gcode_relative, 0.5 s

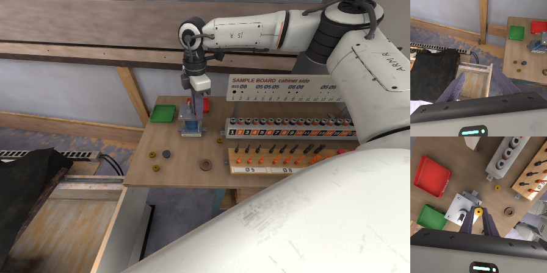R 524 -194 132, 0 0 -100, -100 7 0, 23. L 449 310 325, 49 -9 -86, -17 -99 1, 85. Base. Head -26 50. Camera 138 -35 489, 58 -29 -77, -45 -90 0

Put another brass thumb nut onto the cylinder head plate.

T1 G91 G1 X0.0 Y0.0 Z0.0 A0.0 B0.0 C0.0 S36.0
